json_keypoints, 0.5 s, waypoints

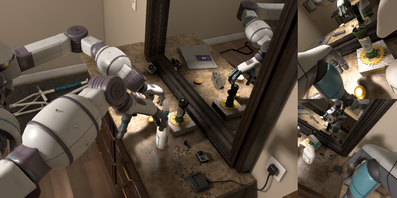R 578 -384 1324, 0 0 -100, 100 0 0, 119, tips 21 -14 152, 30 130 154, 6 130 155. L 813 6 1018, 3 2 -100, -94 -34 -4, 76, tips 21 -10 154, 30 -106 155, 6 -106 154. Base. Camera 314 -1003 2052, 32 68 -66, 92 -38 5
{"right": {"points": [577.8, -383.9, 1443.9, 508.3, -383.8, 1323.9, 647.3, -383.7, 1324.0], "thumb": [21.3, -13.6, 151.9], "index": [30.0, 129.6, 153.6], "middle": [5.7, 130.3, 154.5]}, "left": {"points": [808.7, 3.3, 1137.5, 767.5, -10.4, 1015.8, 857.7, 22.4, 1019.4], "thumb": [21.5, -9.5, 153.5], "index": [29.8, -106.0, 154.6], "middle": [5.8, -105.9, 154.5]}, "base": [0.0, 0.0, 0.000]}

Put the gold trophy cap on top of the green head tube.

{"right": {"points": [577.7, -383.7, 1444.3, 508.2, -383.7, 1324.3, 647.2, -383.7, 1324.3]}, "left": {"points": [805.0, 6.5, 1101.4, 762.8, -5.3, 979.8, 854.7, 22.2, 983.1], "thumb": [21.0, -10.2, 153.6], "index": [30.3, -106.3, 154.5], "middle": [5.8, -106.1, 154.5]}, "base": [-0.1, 0.2, 0.000]}
